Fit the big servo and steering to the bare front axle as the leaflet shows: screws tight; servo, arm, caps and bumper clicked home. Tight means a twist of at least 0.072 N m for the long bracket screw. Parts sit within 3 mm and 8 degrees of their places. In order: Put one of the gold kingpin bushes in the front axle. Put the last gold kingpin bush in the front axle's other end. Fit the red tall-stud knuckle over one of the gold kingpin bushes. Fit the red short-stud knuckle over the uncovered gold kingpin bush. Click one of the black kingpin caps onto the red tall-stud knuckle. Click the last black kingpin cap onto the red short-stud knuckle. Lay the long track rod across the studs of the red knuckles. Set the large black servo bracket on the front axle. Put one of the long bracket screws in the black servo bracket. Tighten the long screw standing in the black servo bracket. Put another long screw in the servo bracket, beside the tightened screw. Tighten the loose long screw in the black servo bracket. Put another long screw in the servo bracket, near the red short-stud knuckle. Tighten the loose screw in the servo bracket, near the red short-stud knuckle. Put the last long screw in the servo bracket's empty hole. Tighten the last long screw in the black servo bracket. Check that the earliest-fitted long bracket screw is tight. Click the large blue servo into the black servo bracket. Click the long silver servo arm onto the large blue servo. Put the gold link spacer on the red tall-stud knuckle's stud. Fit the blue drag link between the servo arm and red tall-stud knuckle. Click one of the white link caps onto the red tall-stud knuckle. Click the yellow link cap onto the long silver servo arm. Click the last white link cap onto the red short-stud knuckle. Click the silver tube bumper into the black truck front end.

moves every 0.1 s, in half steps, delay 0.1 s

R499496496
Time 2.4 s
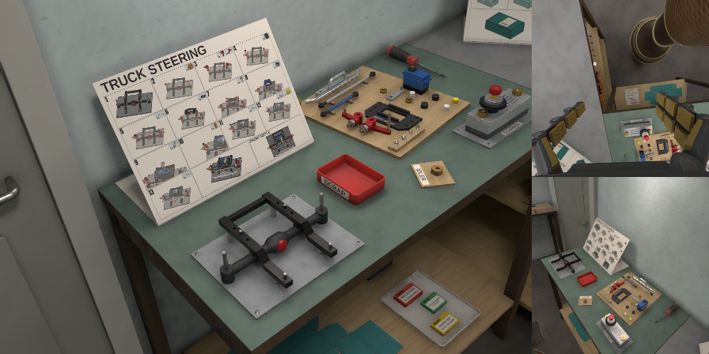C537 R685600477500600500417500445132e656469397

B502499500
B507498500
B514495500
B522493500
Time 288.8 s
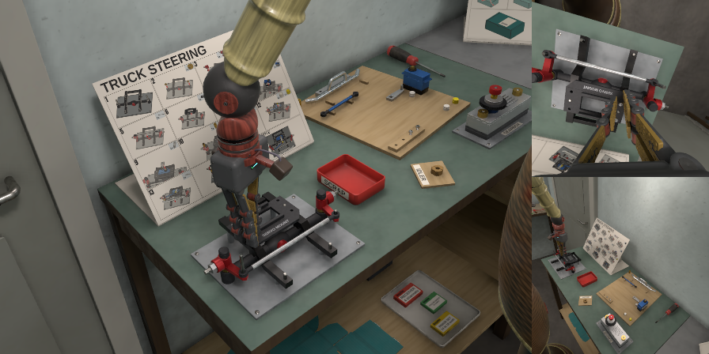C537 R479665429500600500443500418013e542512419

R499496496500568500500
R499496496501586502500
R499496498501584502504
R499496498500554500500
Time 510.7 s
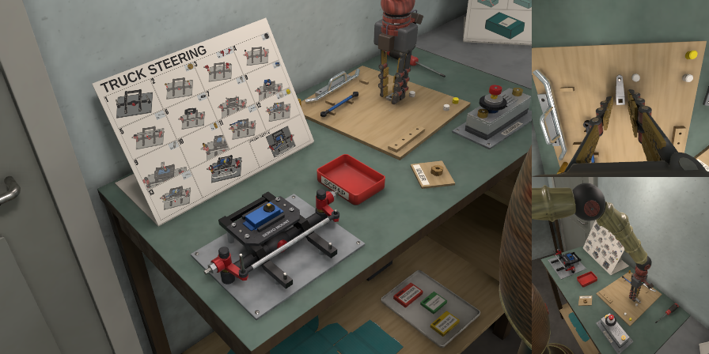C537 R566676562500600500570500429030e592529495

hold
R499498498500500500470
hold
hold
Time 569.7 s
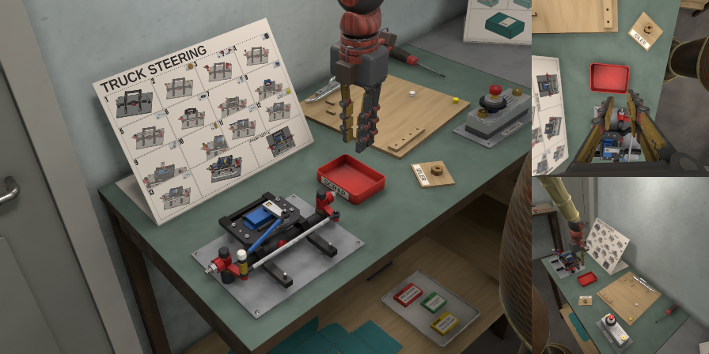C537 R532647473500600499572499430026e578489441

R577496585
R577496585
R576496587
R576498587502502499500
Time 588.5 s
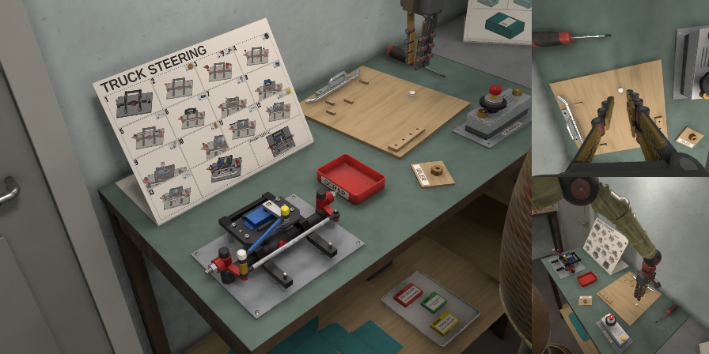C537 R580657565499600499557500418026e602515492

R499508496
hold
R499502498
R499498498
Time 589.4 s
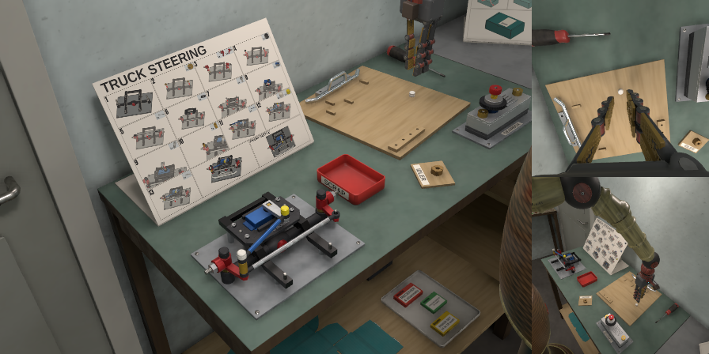C537 R580660565500600500557500418026e602516492

R497496497
R496498495
hold
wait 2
R499506498
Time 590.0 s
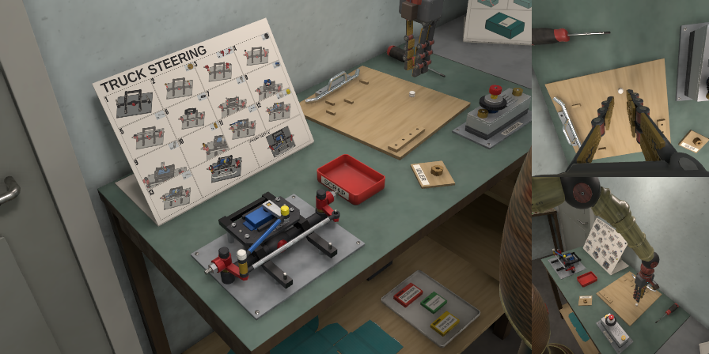C537 R579660564500600500557500418026e601517492

R499520498
R501538496
R501548497
R501552497
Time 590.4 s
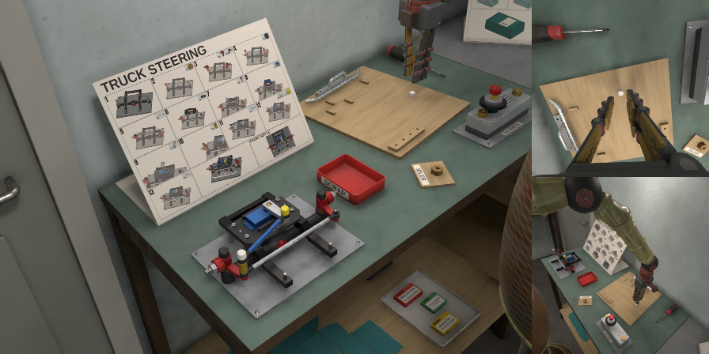C537 R579666564500600500557500418026e601520494

R499544498
R499530496
R501518496
R501510496
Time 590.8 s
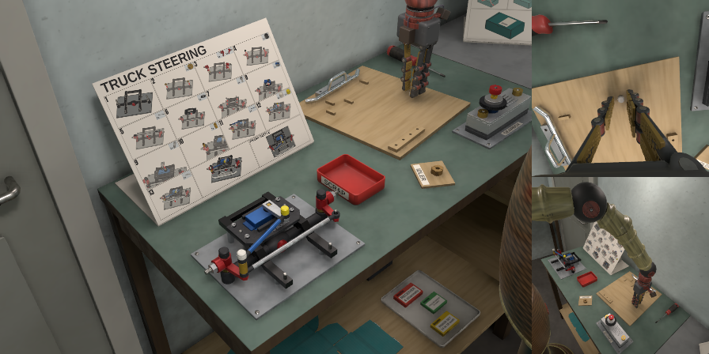C537 R579675565500600500557500418026e600527497

R501504497
R499502498
hold
hold
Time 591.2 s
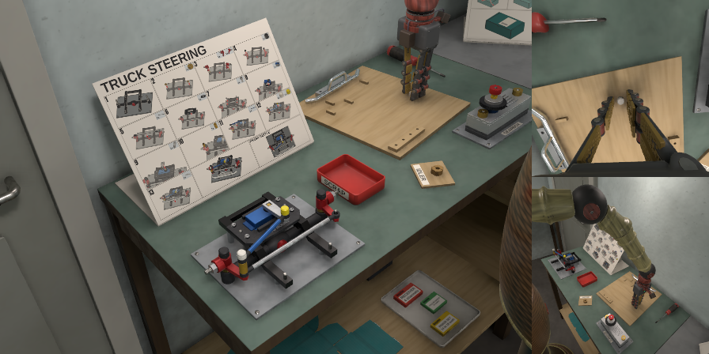C537 R579677564500600500557500418026e600528497

R501496497500500500474
hold
hold
hold
hold
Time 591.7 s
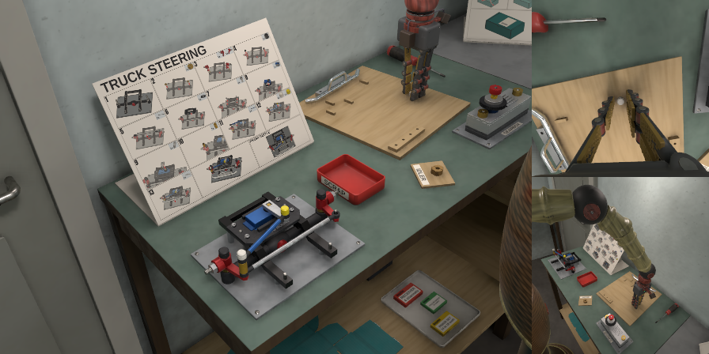C537 R579677564500600500557500418022e600529497

hold
R499496496
hold
hold
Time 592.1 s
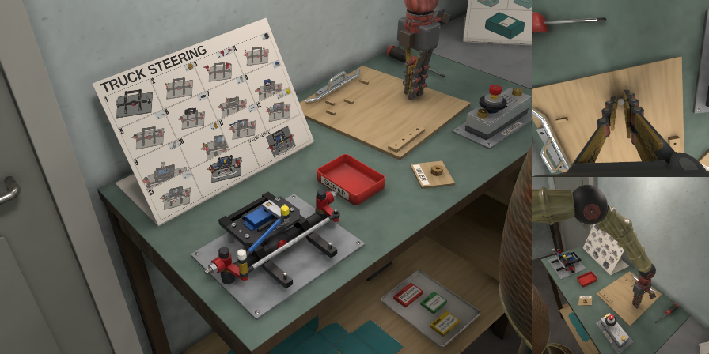C537 R579677564500600500557500418012e600529497

hold
hold
hold
R501484497
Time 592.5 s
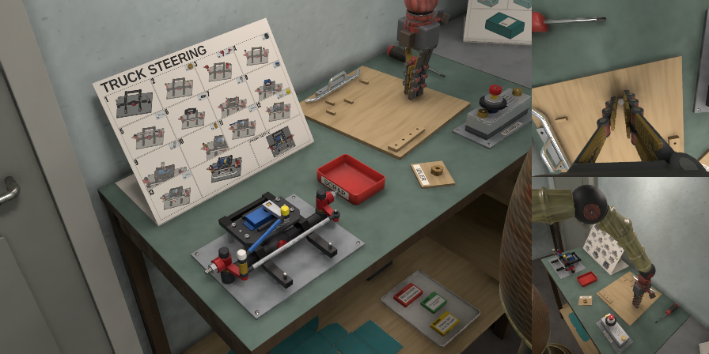C537 R579677564500600500557500418011e600528497

R501466497
R499436498
R499414496
R494398489
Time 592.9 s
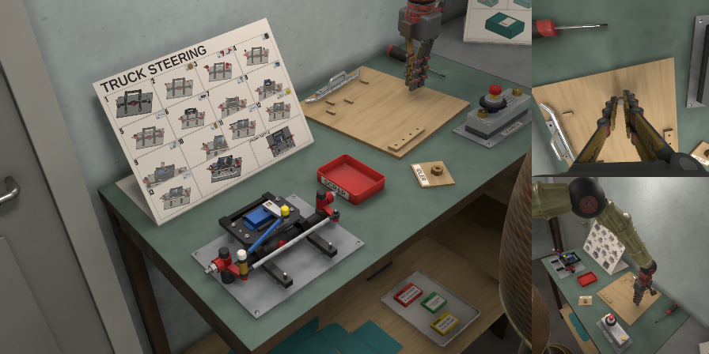C537 R579668564499600500557501418011e600524495

R490400474499502498500
R476416451
R463438428
R454462408
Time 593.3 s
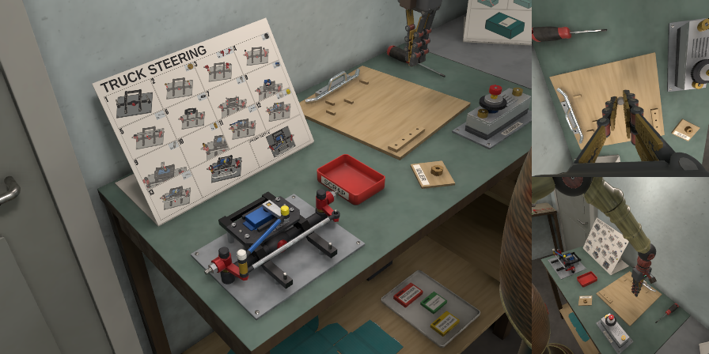C537 R576650557500600501556501417011e601509486

R449480399498502501500
R449492397
R450496396498502501500
R450496396
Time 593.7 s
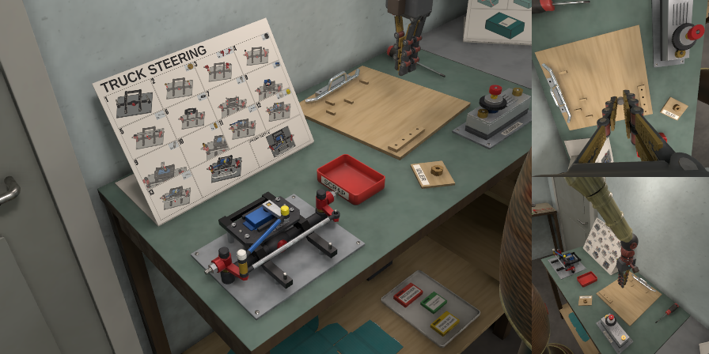C537 R565646537500600501556501417011e596499474

R450498396
R450498396498502501500
R452498395
R451496398
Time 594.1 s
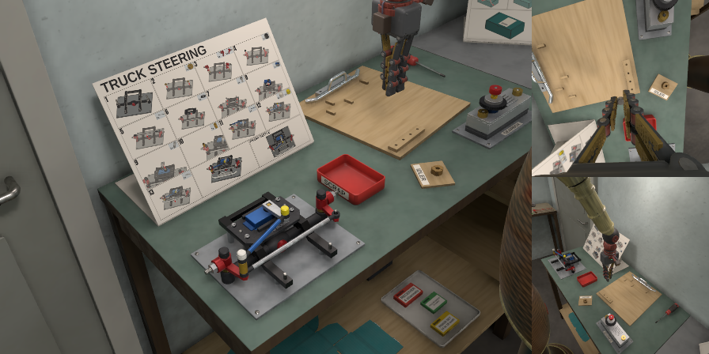C537 R553646512501600501554500416011e588493460

R451496398498502501500
R453498397
R453498397
R451498398499502503500
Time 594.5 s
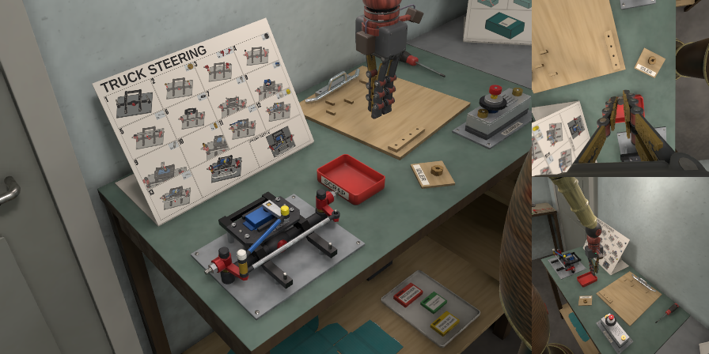C537 R543646493501600501554500416011e584490452

R451498398
R453498397
R451498398
R451500398498502501500
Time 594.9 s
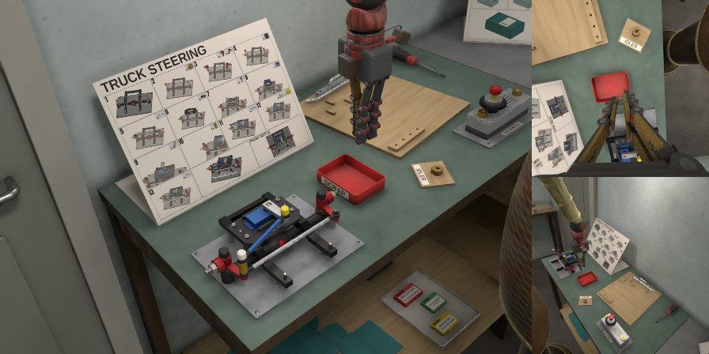C537 R531646469501600501553501415011e577488438

R452506400
R453514404
R458524413497502503500
R468536432
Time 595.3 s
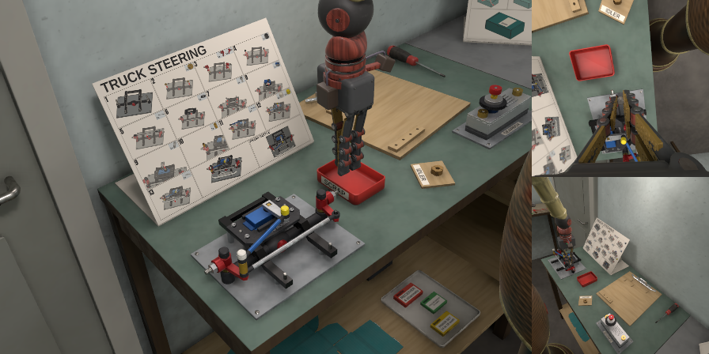C537 R522649451501600501552501415011e572489430

R480542456
R491538478498500501500
R498528494
R502518499
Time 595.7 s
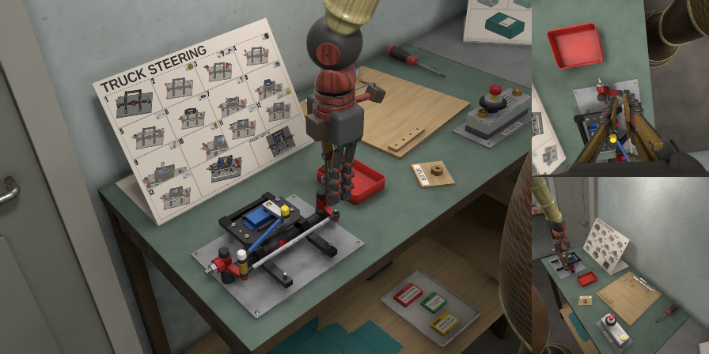C537 R517657443501600500551500414011e564495427

R504510499
hold
R502500499
hold
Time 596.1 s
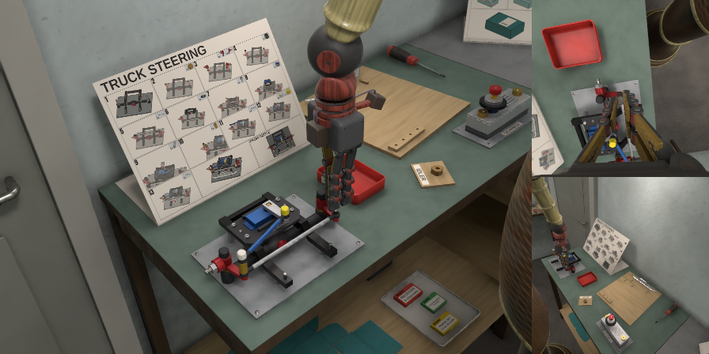C537 R518660443500600500551500414011e562497427

hold
hold
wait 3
R504496501
R506496500
